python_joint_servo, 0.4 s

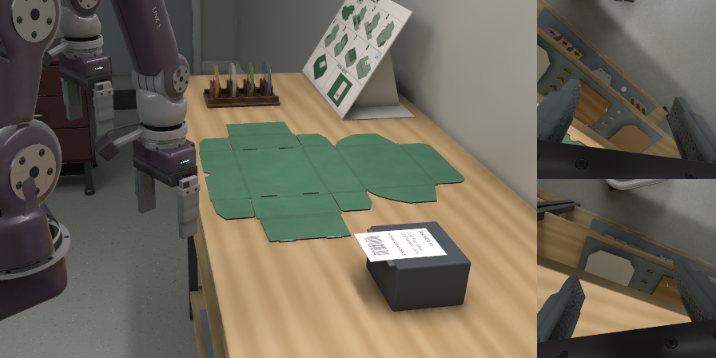R joints -16 11 25 123 0 21 16, 330 -115 78, 0 0 -100, 0 100 0, 94. L joints -3 9 18 117 0 37 3, 373 171 141, 0 0 -100, 0 100 0, 94. Torso joints 714. Base. Camera -192 -849 571, 64 63 -43, 71 -70 3
right.servo_j([-0.277, 0.196, 0.432, 2.145, 0.001, 0.370, 0.276])
right.gripper.move(0.094)
left.servo_j([-0.046, 0.149, 0.314, 2.040, 0.000, 0.639, 0.046])
left.gripper.move(0.094)
torso.move(0.714)
base.move(0.000, 0.000, 0.000)

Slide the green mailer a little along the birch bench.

right.servo_j([-0.278, 0.198, 0.432, 2.143, -0.001, 0.370, 0.278])
left.servo_j([-0.043, 0.153, 0.314, 2.038, 0.002, 0.639, 0.042])
base.move(0.036, 0.065, -0.104)
